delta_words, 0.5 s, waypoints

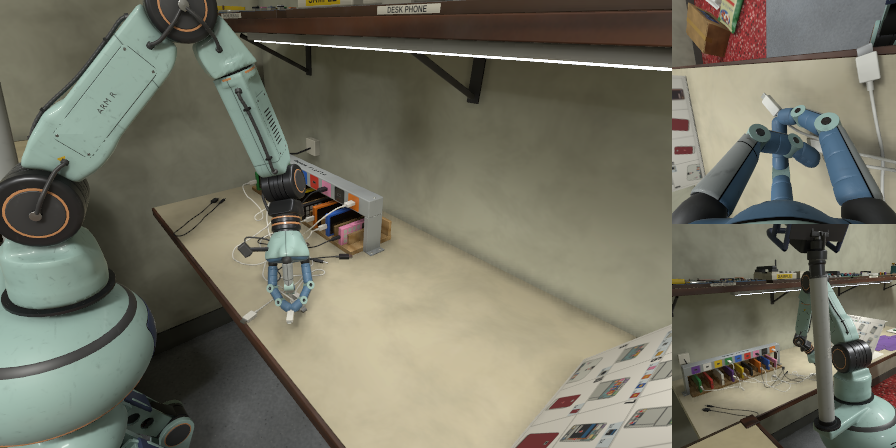R -85 490 585, 9 80 -60, -5 61 79, 11, tips 0 29 103, 4 -2 141, -6 -3 142. Base. Camera 536, 0 46 89, 100 -1 0

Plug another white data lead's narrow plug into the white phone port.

R right 93 up 151 near 79 tipnear 13 ccw 25 tipright 7 open 4t500501500i487497492m513498492 B500500500
